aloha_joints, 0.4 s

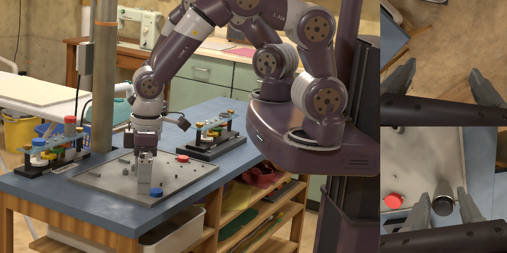R joints 42 42 33 78 0 27 86, 375 -470 71, -1 1 -100, 79 -61 -1, 48. L joints 1 16 42 86 0 36 -1, 444 193 180, 0 0 -100, 0 100 0, 94. Torso joints 821. Base. Camera 551 1513 712, -15 -95 -29, -99 13 8
[0.013, 0.277, 0.731, 1.507, 0.000, 0.627, -0.014, 1.00, 0.729, 0.735, 0.570, 1.365, -0.001, 0.479, 1.497, 0.51, 0.821, 0.000, 0.000, 0.000]

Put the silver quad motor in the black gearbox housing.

[0.013, 0.277, 0.731, 1.507, 0.000, 0.627, -0.014, 1.00, 0.729, 0.737, 0.569, 1.362, -0.002, 0.482, 1.497, 0.00, 0.821, 0.000, 0.000, 0.000]
